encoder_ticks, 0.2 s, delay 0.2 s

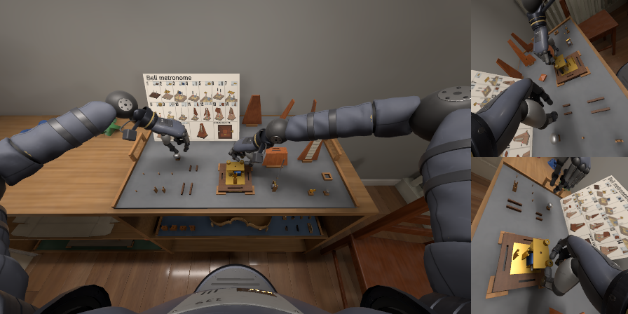R joints 99 29 -121 100 85 -26 12, 525 -25 901, 0 -1 -100, 47 88 -1, 9, tips 18 30 106, 18 64 108, 7 43 74, -10 40 66, -22 39 60. L joints 74 56 -75 96 104 -63 -41, 533 203 967, 0 0 -100, -26 96 0, 7, tips 15 -31 124, 15 -63 125, 6 -44 74, -10 -40 66, -21 -39 60. Torso joints 704. Base. Head 0 50. Camera 127 1 1411, 64 0 -77, 0 -100 0
3172,2377,668,3180,3021,1753,2184,9,18,30,106,18,64,108,7,43,74,-10,40,66,-22,39,60,2887,2680,1193,3137,3236,1333,1578,7,15,-31,124,15,-63,125,6,-44,74,-10,-40,66,-21,-39,60,704,0,0,2048,2049,2617

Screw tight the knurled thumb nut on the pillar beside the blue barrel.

3005,2394,904,3057,3272,1535,1609,9,17,31,106,17,64,108,7,43,74,-10,40,66,-21,39,59,2888,2681,1192,3137,3237,1334,1577,7,15,-32,124,16,-63,126,6,-44,74,-10,-40,66,-21,-39,59,704,0,0,2048,2050,2617
